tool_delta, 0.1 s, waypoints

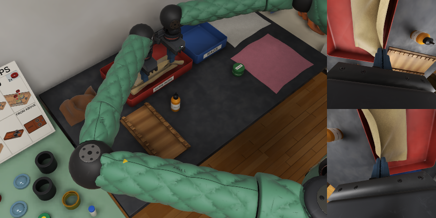R 30 984 969, 0 100 0, -63 0 78, 2. L -74 982 866, 0 100 0, 63 0 -78, 2. Base. Camera 1091, 0 81 59, 100 0 0

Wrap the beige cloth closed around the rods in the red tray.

R500498499502500500499 L500502498500500500498 B500501500
